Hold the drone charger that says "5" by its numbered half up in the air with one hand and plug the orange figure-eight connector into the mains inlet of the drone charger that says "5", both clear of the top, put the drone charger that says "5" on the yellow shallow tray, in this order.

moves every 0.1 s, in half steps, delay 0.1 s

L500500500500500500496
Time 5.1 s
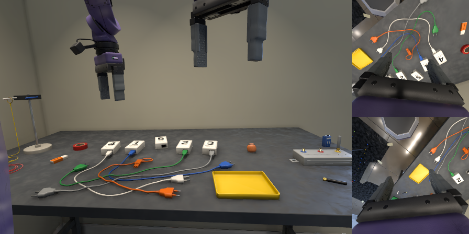C511 R520492332500600500432500573094e542425252 L449510395500600500432500573094e455414322

L503506500500498500500
L504514502500492500490
L509532506500484500500
L514550512500472500488
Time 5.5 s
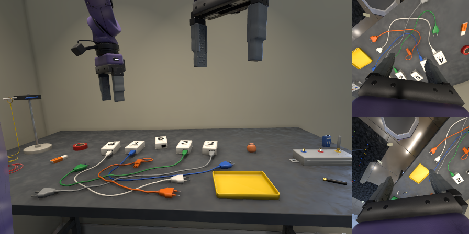C511 R520492332500600500432500573094e542425252 L449511395500600500430500571080e455414322

L519568516500464500500
L523578518500458500489
L526582519500456500500
L526584519500456500488e538546549
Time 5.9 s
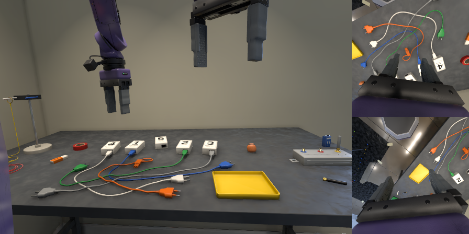C511 R520492332500600500432500573094e542425252 L452523398500600500417500555057e459418329

L526584519502456499500e538550546
L524586520502454499487
L524586520502454499500
L524590520500454500496
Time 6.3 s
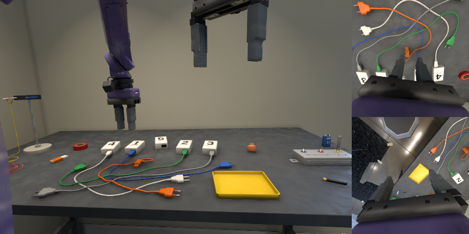C511 R520492332500600500432500573094e542425252 L457537401500600500405500531032e465426337

L522596516500460500500
L519600513500470500500
L513590508502480499500
L505566504e509544530
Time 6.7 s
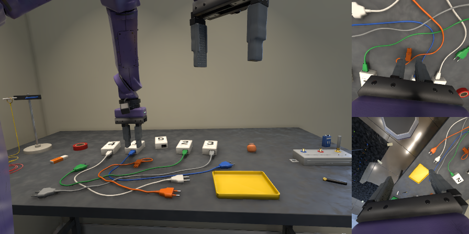C511 R520492332500600500432500573094e542425252 L460554404500600499400500509028e469437346

L501540502
hold
hold
hold
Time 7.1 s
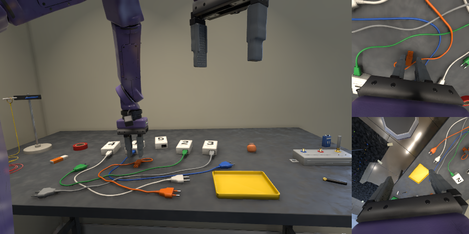C511 R520492332500600500432500573094e542425252 L461561404500600500400500506028e470443350

hold
L499502498
L499508498
L500518497
L502530499501500502500
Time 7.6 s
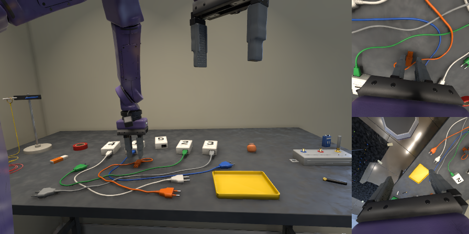C511 R520492332500600500432500573094e542425252 L460562404500600500400500507028e470443350

L502538499501502502500
L502538499
L502532499
L502520499
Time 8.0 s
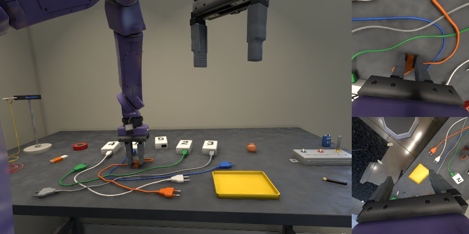C511 R520492332500600500432500573094e542425252 L461568404500600500400500507028e471446352

hold
hold
hold
L499500498500500500472
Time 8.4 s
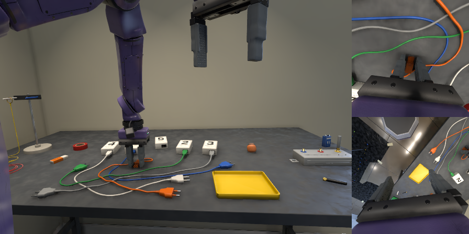C511 R520492332500600500432500573094e542425252 L461570404500600500400500508028e471448353

hold
hold
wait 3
L500486500
L500470500
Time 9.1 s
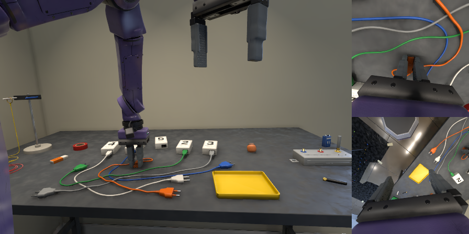C511 R520492332500600500432500573094e542425252 L461570404500600500400500508019e471448353

L502440499500504500500
L504416495500510497500
R496504501504500502500 L507410490501524494500e490438458
R493508505507500507493 L508422487503534493500e483442463
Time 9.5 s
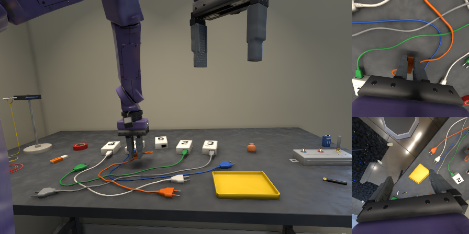C511 R520492332500600500432500573094e542425252 L461559403501600501401500511019e470442350

R487514509513502511500 L511444485501542492500
R486518515518502514493 L514462485501544492500
R483520517519502516500 L514474485501546492500
R480522517520502518496 L513480483503546490500
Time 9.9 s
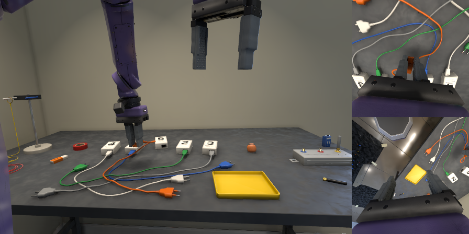C511 R518495334494600508433490573082e545426251 L463550401506600501406505534019e466433345

R480520517520502518500 L513482483503546490500
R480520517520502518495 L513484481503546490500
R480520517520502518500 L514486482501546492500
R482520516520502518495 L513486483501544492500e472482498
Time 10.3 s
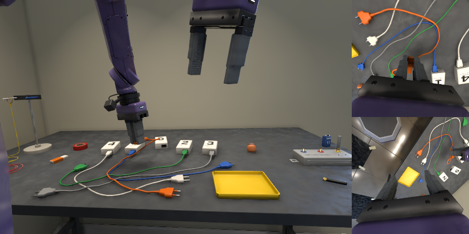C511 R514498337484597519435475572073e551429249 L465547398511599501420509559019e461428344

R483520517520502518500 L513486483502544489500e470482499
R483518517520500515496 L512484482502544489500
R482520516519500516500 L512484482502546489500
R480518517520502515495 L512484482503546490500
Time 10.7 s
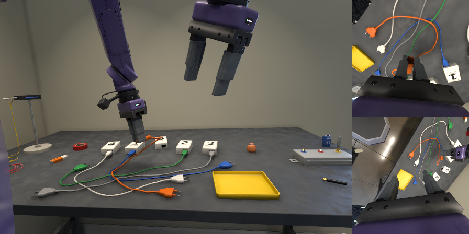C511 R511502340475592530439461569064e556433247 L468544395517599498438512578019e455425344

R482520516520502518500 L512484482503546490500
R483518517520502518496e523522494 L513484481503546490500
R483518517520502518500 L513484481501544492500
R482518516520502518495 L513484481501544492500
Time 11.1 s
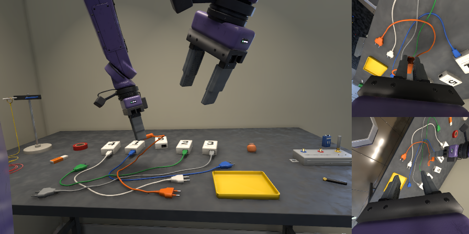C511 R508505342467585541444447564055e561438246 L470542392522597495463513592019e450422344

R482518516520502518500 L512486482503546490500
R482518516520502518496 L512486482503546490500
R482518516519502516500 L512484482503546490500
R482518516519502516495 L510484480503544490500e478494501
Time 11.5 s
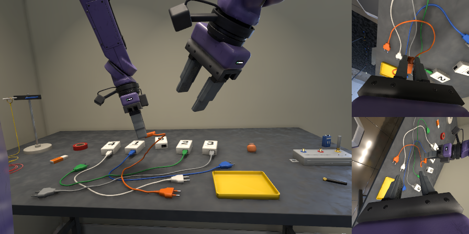C511 R505508345459576550451435558046e564442246 L472539389525596490489513599019e444420344

R483516514522502516500 L510484480503544490500e480494500
R483518514522502516495 L510484480502544489500e481496501
R482518516522502516500 L512484482501546492500e477496502
R481520518520500518493 L510484480501546492500e477498502
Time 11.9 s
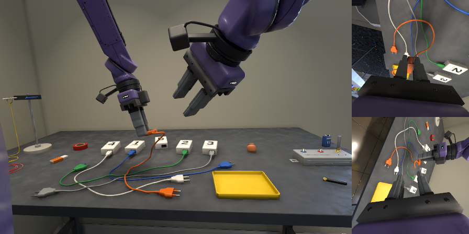C511 R502511348453565559458424550036e567447246 L474536385527595485516511598019e441419344

R478520521520500518500 L509484481503546490500e478498504
R477522524519502516494 L510484480502546489500
R473522527519502516500 L510484480503546490500
R471524531519502516500 L510486480503544490500
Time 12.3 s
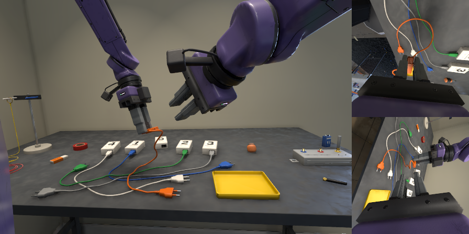C511 R498515352447553566466415541023e568452249 L475534382527594479543508590019e437418345

R465528537519502516500 L509486481503544490500
R464530546518502514500e473524551 L509484481501544492500
R459532549513502511500e468532558 L510484483501544492500
R460530551507502507500e468538555 L508486484501542492500
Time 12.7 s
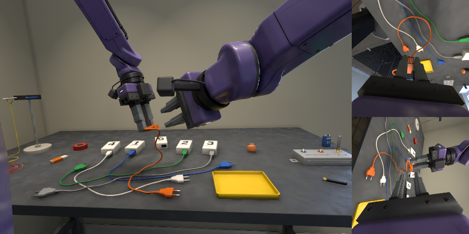C511 R492520358444541572475409532023e564455257 L477531379526593473565504576019e433418345

R465524544505500504500e466528549 L508490487501532492500
R473518534e473516534 L503492490501522494500
R485510520e482506520 L503496493500512497500
Re491502509
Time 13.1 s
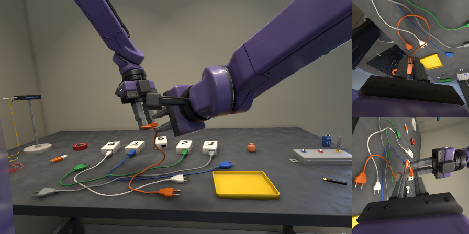C511 R486524366443537573477407529023e559461265 L478530377524592470578500563019e431418346

R500500503 L502498499
hold
hold
hold
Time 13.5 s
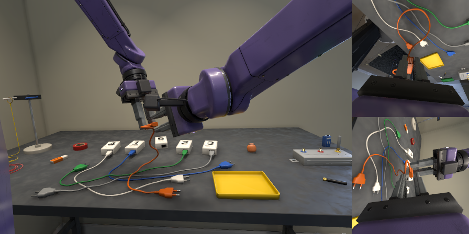C511 R486524366443537573477407529023e558461266 L478529377524592469579500562019e431419346

hold
hold
hold
hold
R499498506498498504500e518540494
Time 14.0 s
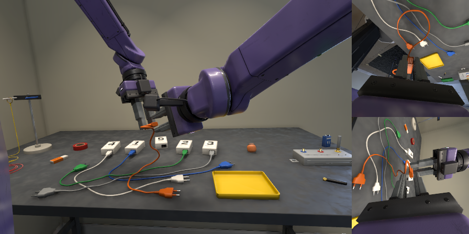C511 R486524366443537573477407529023e558461266 L478529377524592469579500562019e431418346

R507500513e534578486
R505506524496498505500e532608489
R502512530498500504500e515606497 Le502500503
R486514532e493574510
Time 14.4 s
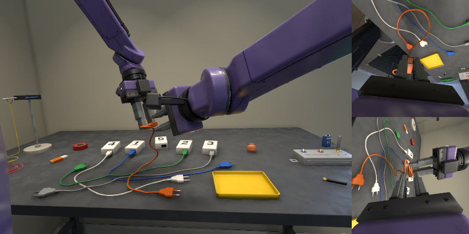C511 R486524368441537572478407530023e562471265 L478529377524592469579500562019e431418346

R475516530e477536524
R468510521e474494529
R473508510e473464527 Le501500502
R484504502
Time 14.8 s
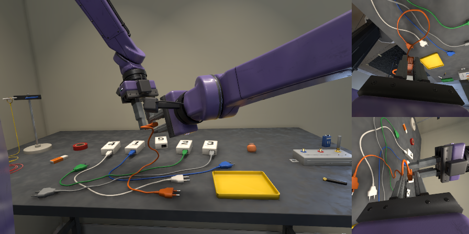C511 R483527373441537572479407531023e560480267 L478529377524592469579500562019e431418346

R494502499
hold
hold
hold
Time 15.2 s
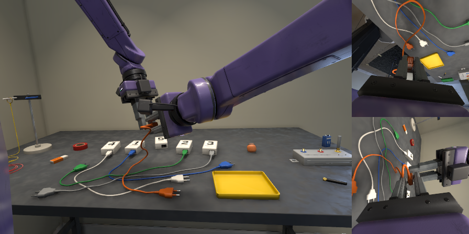C511 R481527373441537572480407531023e557474270 L478529377524592469579500562019e432418346

R500500500500500500477
hold
hold
hold
